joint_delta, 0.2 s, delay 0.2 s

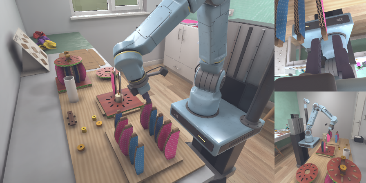R joints -25 20 -27 115 -16 84 -31, 410 26 184, -39 0 -92, 0 -100 0, 18. Torso joints 446. Base. Camera 677 475 540, -38 -76 -53, -89 45 0

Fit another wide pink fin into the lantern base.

R511537507531548420510500
